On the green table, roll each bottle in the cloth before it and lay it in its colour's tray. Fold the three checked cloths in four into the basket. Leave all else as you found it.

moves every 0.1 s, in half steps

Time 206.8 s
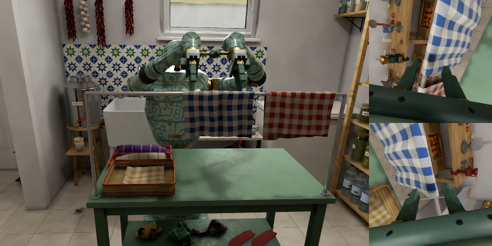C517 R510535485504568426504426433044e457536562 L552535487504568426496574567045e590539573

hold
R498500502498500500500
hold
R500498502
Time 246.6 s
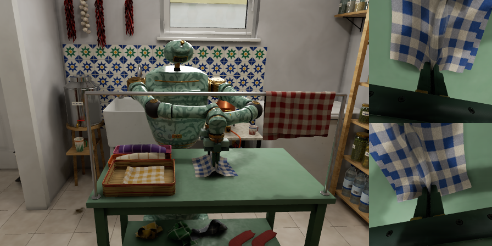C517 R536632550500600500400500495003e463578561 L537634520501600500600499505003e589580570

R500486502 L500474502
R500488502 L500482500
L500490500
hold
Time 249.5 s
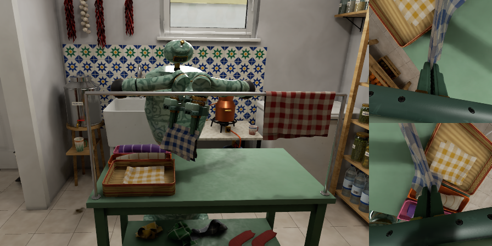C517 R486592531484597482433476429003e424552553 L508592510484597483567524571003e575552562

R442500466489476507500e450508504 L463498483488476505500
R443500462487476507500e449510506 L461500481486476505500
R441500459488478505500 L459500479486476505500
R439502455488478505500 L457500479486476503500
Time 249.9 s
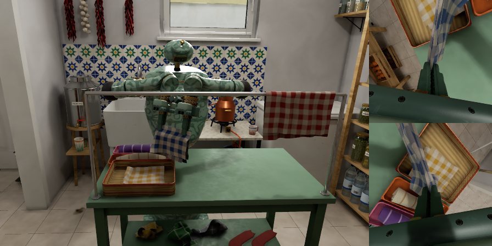C517 R473592522485594471448467421003e412556554 L499592506484594471551533579003e569552560

R437504453487476507500 L458502477486476503500
R439504451485478507500 L458504477484476503500
R443504452486478505500e461562515 L457504479484476503500
R445504452488478505500e469566516 L459504479486476505500
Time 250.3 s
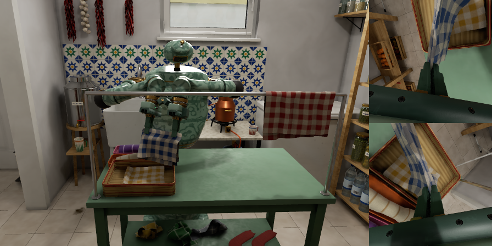C517 R460593511488590459465458417003e402568557 L489593502487590459535543583003e559551559

R445504452487478507500 L462504477486478505500e456492497
R449506452485478507500 L463504479486478503500
R455506456485478507500 L467504481486476503500
R461508461486478505500 L473506482486474503500
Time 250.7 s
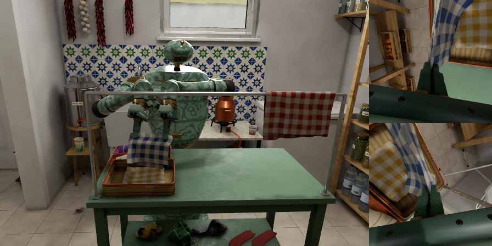C517 R451594502492586450480450416003e397580561 L480594498491586450521551584003e549550558

R467508463486478505500 L479506482486476503500
R472506470485478507500 L485506485486476503500
R480506476485478507500 L491508485486476503500
R485512481486486503500 L497514488486484501500
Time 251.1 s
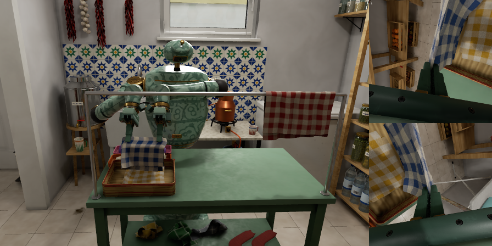C517 R445595495499581441497441420003e394588565 L475595494497580441504559580003e541551559

R487520483486494501500 L499520488486492499500
R489528485486498501500 L501526490486494499500
R491532487484498501500e490536523 L503532490486496497500
R491532487484498501500e490536523 L503534490484496497500
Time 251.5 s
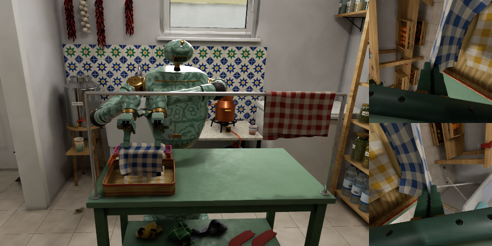C517 R443601491502573431502431427003e391594569 L473601492500573432498568573003e539554558

R493534489486498499500 L503532492484496497500
R493528491486498499500 L504528494486494497500
R494520494486500499500 L506522494488494497500
R496510498492500499500 L506510496492496497500
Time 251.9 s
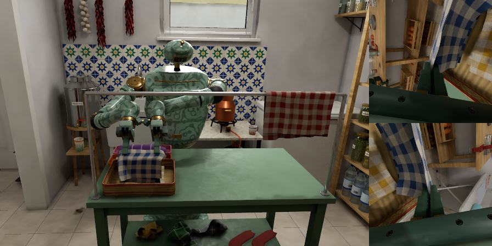C517 R442607488504565424503424435003e389600574 L472607490503566425497576565003e537558558

R496504500
hold
hold
R496500500
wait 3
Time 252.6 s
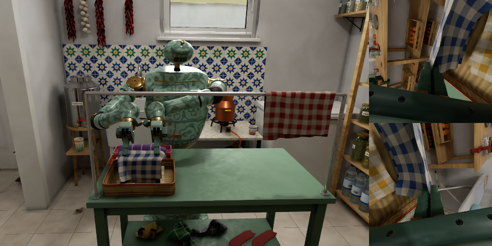C517 R442608488505564424504424436003e388600574 L472608490503565424496576565003e537559558

R496512498 L510512497
R496524496 L512524495
R496528494 L513528493
R496522496 L512524495
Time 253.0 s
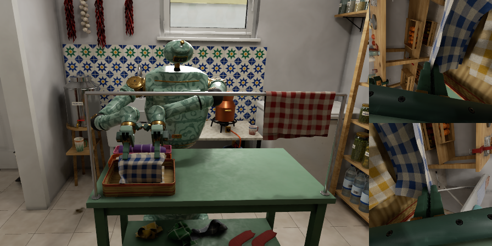C517 R443612487505565424504424436003e388601575 L472612489503565424496576565003e537561558

R496514506 L512516505
R493508516 L511508515
R492504525 L508502525
R491502533 L508500533e508490499
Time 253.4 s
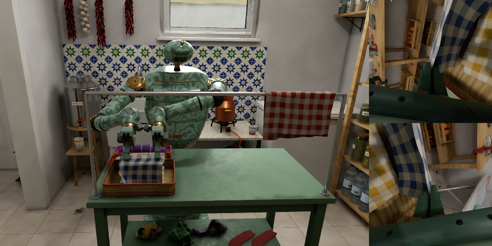C517 R443614491505564424504423436003e387603577 L472614493503565424496576565003e538562558

R493502538 L509502537e508488499
R493502540 L509504537e508494499
R493506536504504502500 L508506533504498498500e508492501
R491510533508504503500 L508510533506498498500e504494500
